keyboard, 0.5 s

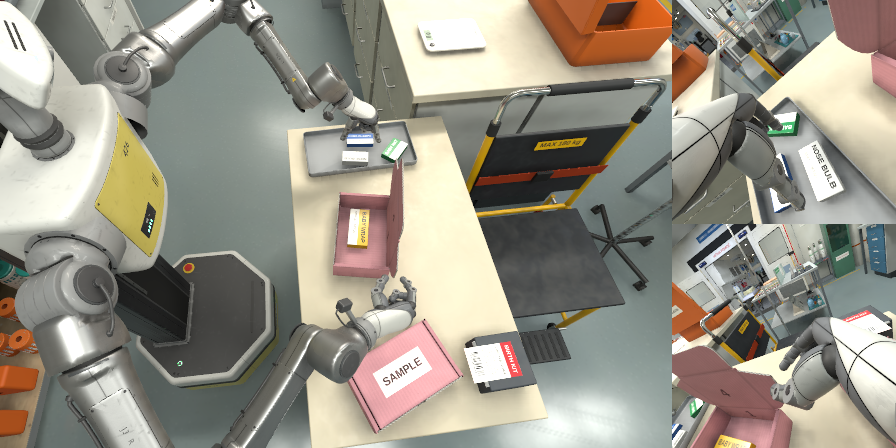R 132 775 283, 11 47 88, 99 0 -13, 12, tips 15 31 134, 17 70 135, 6 47 80, -11 44 72. L 84 879 791, -1 100 0, -100 -1 1, 68, tips 9 8 134, 16 -105 136, 7 -47 80, -11 -43 71. Base. Camera 1728, 0 88 48, 100 0 0

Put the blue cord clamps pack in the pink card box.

L> d2 f2 w51 q1
